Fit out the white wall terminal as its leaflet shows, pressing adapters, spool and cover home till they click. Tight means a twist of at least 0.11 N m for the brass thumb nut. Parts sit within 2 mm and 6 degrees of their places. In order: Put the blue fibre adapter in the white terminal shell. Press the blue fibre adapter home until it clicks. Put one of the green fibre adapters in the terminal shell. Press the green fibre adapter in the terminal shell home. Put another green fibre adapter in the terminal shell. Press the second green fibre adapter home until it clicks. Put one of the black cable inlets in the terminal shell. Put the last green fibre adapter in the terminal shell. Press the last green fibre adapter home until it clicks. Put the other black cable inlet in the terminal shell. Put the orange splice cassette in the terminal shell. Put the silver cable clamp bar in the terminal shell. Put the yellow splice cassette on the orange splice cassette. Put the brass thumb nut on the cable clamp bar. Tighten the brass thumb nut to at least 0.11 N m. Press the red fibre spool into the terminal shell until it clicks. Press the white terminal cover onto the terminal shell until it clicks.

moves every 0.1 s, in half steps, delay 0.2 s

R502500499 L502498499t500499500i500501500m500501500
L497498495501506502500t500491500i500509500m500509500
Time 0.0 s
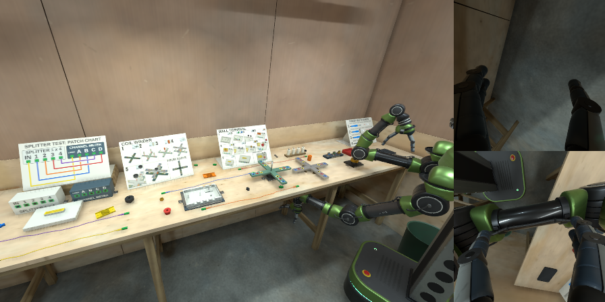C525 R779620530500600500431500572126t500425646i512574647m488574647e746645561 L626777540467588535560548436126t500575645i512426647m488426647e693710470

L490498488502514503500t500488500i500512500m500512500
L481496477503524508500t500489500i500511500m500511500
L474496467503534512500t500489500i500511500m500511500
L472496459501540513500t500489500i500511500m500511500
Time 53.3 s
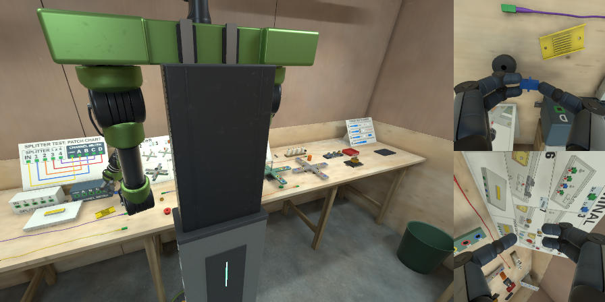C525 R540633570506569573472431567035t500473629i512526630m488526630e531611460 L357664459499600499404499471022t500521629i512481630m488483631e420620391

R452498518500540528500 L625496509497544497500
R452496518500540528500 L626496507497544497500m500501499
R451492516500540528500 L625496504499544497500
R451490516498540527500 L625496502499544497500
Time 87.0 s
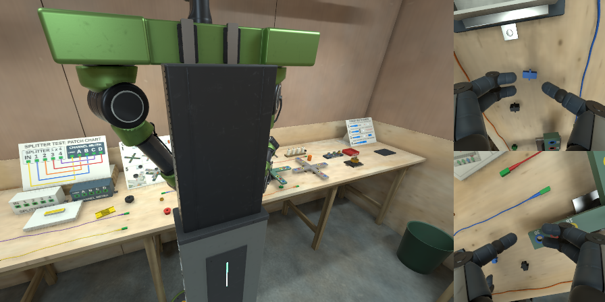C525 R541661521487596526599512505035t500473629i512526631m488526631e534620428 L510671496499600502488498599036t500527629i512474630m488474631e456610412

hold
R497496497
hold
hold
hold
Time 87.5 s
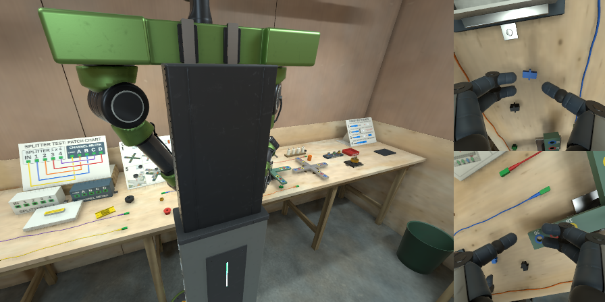C525 R541661522487596526599512505035t500473629i512526631m488526631e534620428 L510671496500600503488497599036t500527629i512474630m488474631e456610412

L502512501
L504524501
L504532501
L502534501
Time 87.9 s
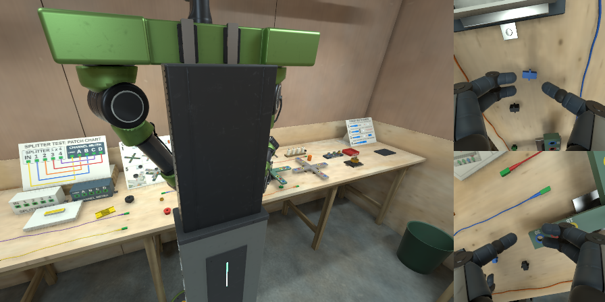C525 R541661521487596526599512505035t500473629i512526631m488526631e534620428 L511672496500600503488497599036t500527629i512474630m488474631e456610412

L500536500500502500500
L501534498
L499530497
L499522497
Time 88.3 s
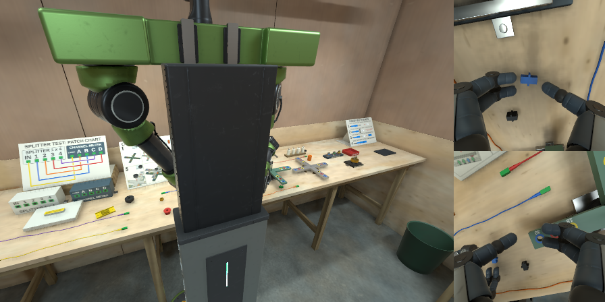C525 R541661521487596526599512505035t500473629i512526631m488526631e534620428 L511678496499600502488498599036t500527629i512474630m488474631e457609413

L499514497
hold
hold
hold
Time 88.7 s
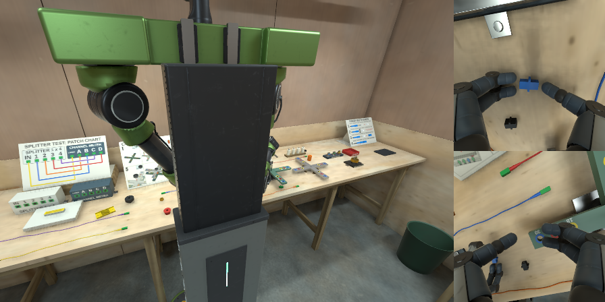C525 R541661521487596526599512505035t500473629i512526631m488526631e534620428 L511681496499600502489498599036t500527629i512474630m488474630e457609414

Lt500496500i500504500m500504500
Li500505500m500505500
Lt500496500
Lt500496500i500505500m500505500
Lt500496500i500505500m500505500
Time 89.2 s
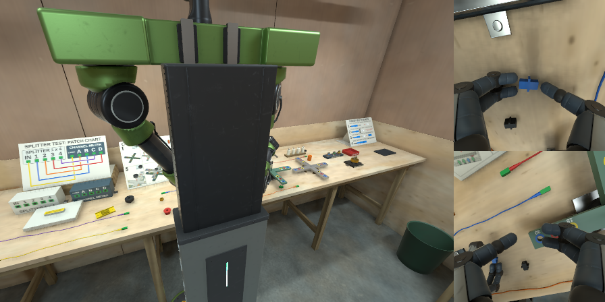C525 R541661521487596526599512505035t500473629i512526631m488526631e534620428 L511681497500600503489497599031t500524629i512476630m488477630e458609414

Lt500496501
Lt500501501i500500501m500504501
Li500499500m500505500
Lt500499500i500501500m500500499
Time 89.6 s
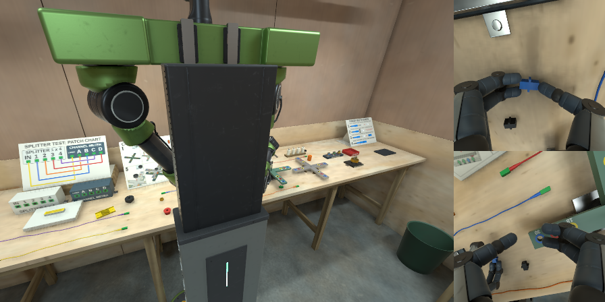C525 R541661521487596526599512505035t500473629i512526631m488526631e534620428 L511681497500600503489497599023t500521629i512481630m488482630e458609414

Lt500497499i500502499m500500499
L497502497
L497496497
L497490497
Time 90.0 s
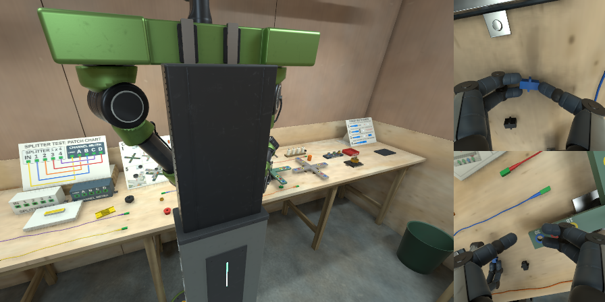C525 R541661521487596526599512505035t500473629i512526631m488526631e534620428 L511681497499600503489497599022t500521629i512481630m488483630e458609414

L497482497
L499474497
L499468497
L499460497
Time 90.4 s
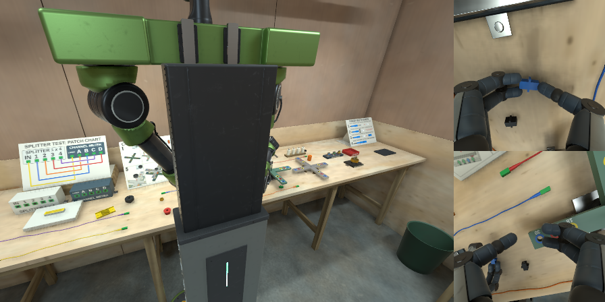C525 R541661521487596526599512505035t500473629i512526631m488526631e534621428 L511680496499600502489497599022t500520629i512481630m488483630e457609413

L499452497
L499448497
L499450497
L499454497
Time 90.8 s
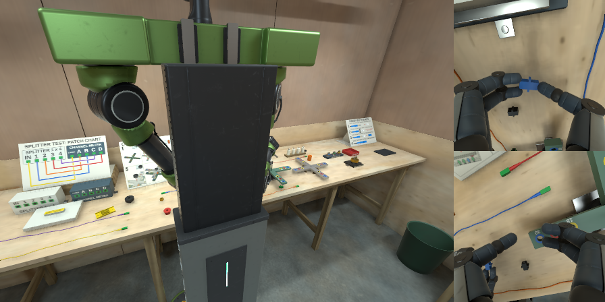C525 R541661521487596526599512505035t500473629i512526631m488526631e534620428 L511672496499600502489498599022t500520629i512481630m488483630e456610412

L499468497
hold
hold
hold
